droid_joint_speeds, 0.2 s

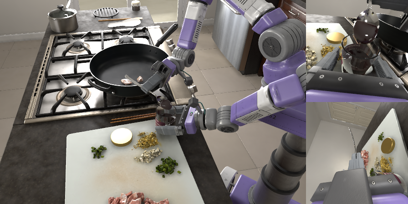R joints 113 41 45 127 -82 -55 62, 339 -497 173, 100 -6 -8, -10 -40 -91, 1. L joints -39 90 16 86 159 43 -23, 331 -430 53, 27 -92 -29, -96 -29 0, 94. Torso joints 340. Camera 894 -72 691, -62 -45 -64, -58 82 -1

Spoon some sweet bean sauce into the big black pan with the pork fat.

[0.00, 0.00, 0.00, 0.00, 0.00, 0.00, 0.00, 1.00, 0.00, 0.00, 0.00, 0.00, 0.00, 0.00, 0.00, 0.00, 0.000]
